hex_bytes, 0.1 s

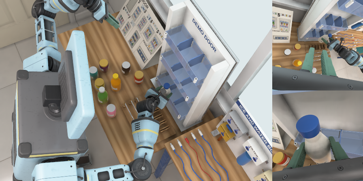R 207 1495 715, 54 53 65, 77 0 -63, 54. L -50 1185 908, 69 69 -21, 9 -37 -92, 18. Base. Camera 1712, 3 90 43, 100 -4 0

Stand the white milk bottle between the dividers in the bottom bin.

81C818834800800800993800800800800800800D61800800800
